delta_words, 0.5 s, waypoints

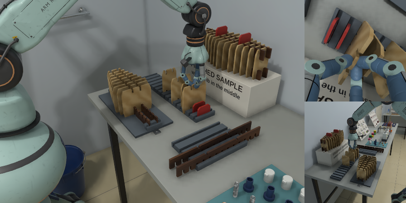R 130 461 882, 0 100 0, -51 1 86, 3, tips 0 -12 146, 8 6 145, -5 5 146. Base. Camera 579, -3 52 86, 100 5 0

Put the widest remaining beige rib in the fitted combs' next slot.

R left 7 up 44 near 4 open 10t500522487i478486483m520484481
